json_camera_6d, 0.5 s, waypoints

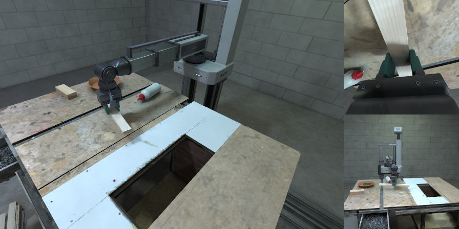R -280 -25 808, -6 79 60, -81 31 -49, 37. Camera 552, 6 -80 -60
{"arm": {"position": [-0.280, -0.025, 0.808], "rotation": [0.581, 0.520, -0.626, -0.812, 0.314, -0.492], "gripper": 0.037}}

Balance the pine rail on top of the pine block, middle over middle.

{"arm": {"position": [-0.301, -0.034, 0.819], "rotation": [0.581, 0.520, -0.626, -0.812, 0.315, -0.492], "gripper": 0.032}}
